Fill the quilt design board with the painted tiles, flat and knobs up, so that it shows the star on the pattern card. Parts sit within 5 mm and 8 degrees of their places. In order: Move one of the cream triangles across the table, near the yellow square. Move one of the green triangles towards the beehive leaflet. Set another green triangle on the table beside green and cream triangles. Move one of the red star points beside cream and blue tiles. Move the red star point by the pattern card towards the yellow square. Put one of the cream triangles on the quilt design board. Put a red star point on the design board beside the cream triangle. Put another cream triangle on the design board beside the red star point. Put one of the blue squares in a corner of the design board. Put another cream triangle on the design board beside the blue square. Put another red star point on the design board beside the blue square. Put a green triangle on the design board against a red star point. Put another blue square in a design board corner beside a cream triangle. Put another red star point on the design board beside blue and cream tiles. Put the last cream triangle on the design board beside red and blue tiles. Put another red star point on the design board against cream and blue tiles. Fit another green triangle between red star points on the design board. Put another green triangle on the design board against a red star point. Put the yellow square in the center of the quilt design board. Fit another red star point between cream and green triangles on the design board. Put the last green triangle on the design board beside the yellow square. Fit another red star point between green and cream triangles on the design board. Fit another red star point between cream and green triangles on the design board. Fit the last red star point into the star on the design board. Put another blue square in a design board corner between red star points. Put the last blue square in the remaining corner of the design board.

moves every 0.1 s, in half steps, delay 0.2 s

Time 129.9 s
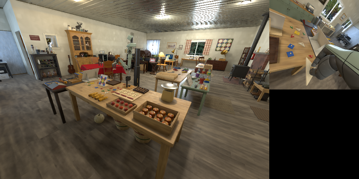C522 R378618876499600501403500477000t519542649i522569650m508553580r487550571e468620897

R502498499 B512501568
B512501566
B512501565
B511501563
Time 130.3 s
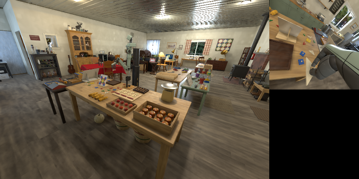C522 R382618851499600500410500457000t519542649i522569650m508553580r487550571e464620891

B510501560
B510501557
B510501554
B509500550
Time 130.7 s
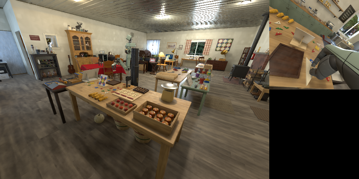C522 R389618830499600500420500440000t519542649i522569650m508553580r487550571e462620885

B508500547
B508500544
R501500502 B507500540
B506500536
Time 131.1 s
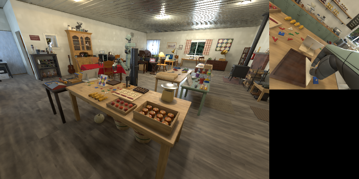C522 R397618814499600500430500429000t519542649i522569650m508553580r487550571e462620880

B505500531
B505500527
B504500522
B503500517
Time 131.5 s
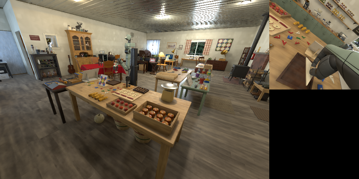C522 R405618804499600500437500422000t519542649i522569650m508553580r487550571e462620877

R498500501 B502500512
B502500508
hold
hold
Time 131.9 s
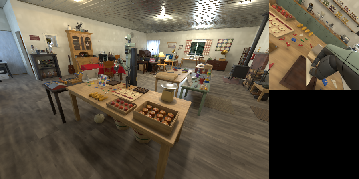C522 R408618800499600500441500419000t519542649i522569650m508553580r487550571e462620875

hold
hold
R497514503500490500500
R494530507500480500500
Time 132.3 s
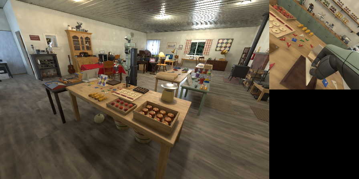C522 R408618800499600500442500419000t519542649i522569650m508553580r487550571e462620875

R491544510500474500500
R489552514500468500500
R489554516500464500500
R489556514500464500500
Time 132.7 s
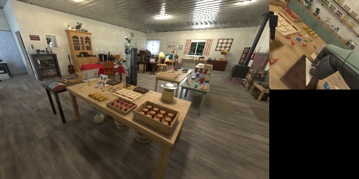C522 R407627802499600500459500409000t519542649i522569650m508553580r487550571e466620879

R489556514500464500500
R489556514500462500500
R489556514500464500500
R489556514500464500500
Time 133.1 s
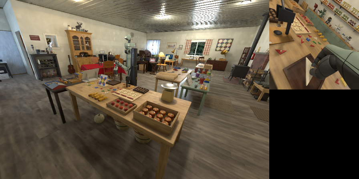C522 R404639805499600500486500401000t519542649i522569650m508553580r487550571e467620880

R489556514500464500500
R489554514500464500500
R489554514500464500500
R488554512500464500500
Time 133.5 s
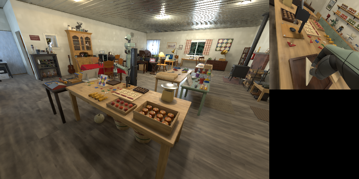C522 R402652808499600500514500401000t519542649i522569650m508553580r487550571e464620878

R490552511501466502500
R491546510501472502500
R494542507502482499500
R497534503502492499500
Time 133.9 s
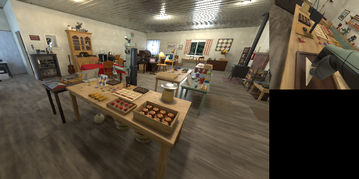C522 R399663811499600499538500408000t519542649i522569650m508553580r487550571e459620875

R499520503
hold
hold
hold
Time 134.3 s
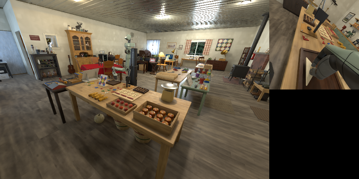C522 R399668811500600500542500409000t519542649i522569650m508553580r487550571e458620875

R502514499
R502528499500498500500
R502526499
R500516500
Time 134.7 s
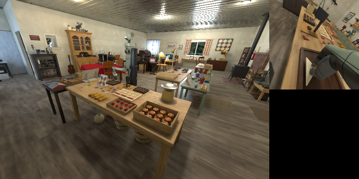C522 R399671811500600500542500409000t519542649i522569650m508553580r487550571e459620875

R500510500
R501508502
R502504504
R502502505
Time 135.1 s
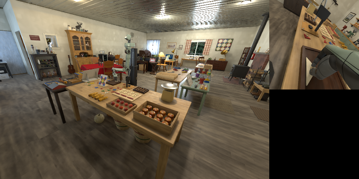C522 R399674811500600500542500409000t519542649i522569650m508553580r487550571e459620875

R502502504
hold
R500502500
hold
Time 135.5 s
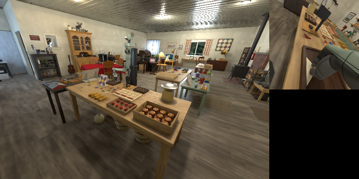C522 R400674812499600500542500409000t519542649i522569650m508553580r487550571e459620875

hold
hold
Rt501502499i500498499
R500498500t500501500i500499500
Rt500499500i500501500
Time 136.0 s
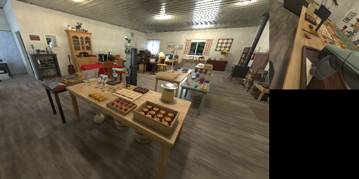C522 R400675812499600500542500409000t519542649i521569650m508553580r487550571e459620875

Rt500499500
Rt500499500i500501500
Rt500499500i500501500
R500498500t500495500i499505500m500500501
R500494500i499506500m500499504r500499504
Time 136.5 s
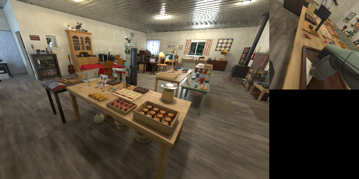C522 R400674812499600500542500409002t519540649i521571650m508553580r487550571e459620875

R496472502500502500500t501496500m500498505r500499506
R492452506500506500500m500498505r500499506
R474456520500518500500m500500503r500499505
R454472535500530500500m500500502
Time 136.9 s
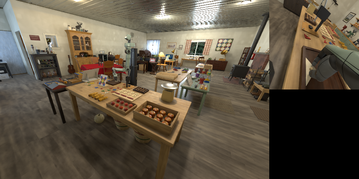C522 R399670812499600500541500409009t519536649i521576650m508551585r487549576e459620875

R446486541500536500500m500501502
R444494542500538500500
R444498542500538500500m499501502
R446498541501536502500
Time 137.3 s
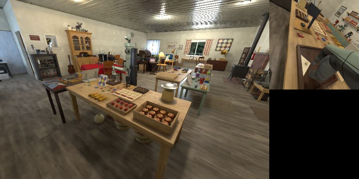C522 R390664820499600500520500402010t519536649i521577650m508551588r487548579e459620876

R444500542501536502500
R444500542501536502500
R443500540502536499500
R443500540502536499500
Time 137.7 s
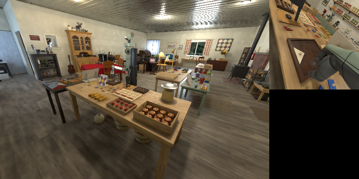C522 R377664829499600499492499400010t519536649i521577650m508552589r487548579e458620876

R446500541501536502500
R446500541501538502500
R446500541501538502500
R443500540501536502500
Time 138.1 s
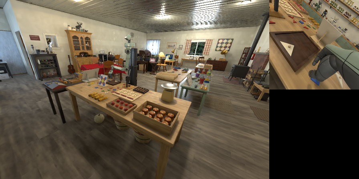C522 R365664838500600499465499406010t519536649i521577650m508552589r487548579e455619876

R443500540501536502500
R444500542501538502500
R446500541501536502500
R446500541501536502500
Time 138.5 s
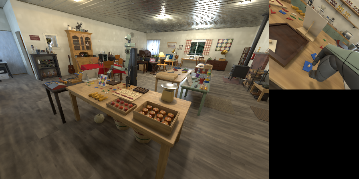C522 R353664847500600499440499420010t519536649i521577650m508552589r487548579e452619877

R445500539503536501500
R445500539503538501500
R443498540501538502500
R444500542501536502500
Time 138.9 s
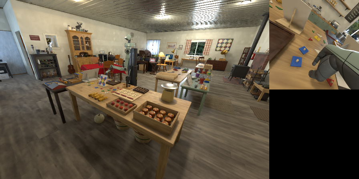C522 R341664856500600500420500440010t519536649i521577650m508552589r487548579e447618877

R444500542501536502500
R445500539500536500500
R445498539501536502500
R445500539503538501500
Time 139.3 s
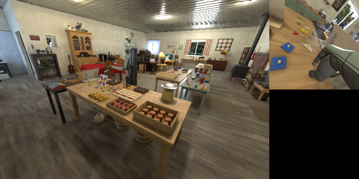C522 R329664866500600499407499464010t519536649i521577650m508552589r487548579e439617878

R446502541503538501500
R443502540501536502500
R449508538501534502500
R455516533503530501500
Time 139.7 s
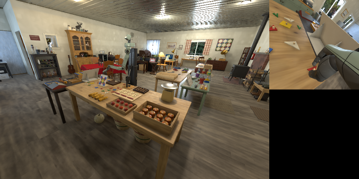C522 R317664875500600500400500492010t519536649i521577650m508552589r487548579e431614879

R473528518503518501500
R491534504
R500526500
hold
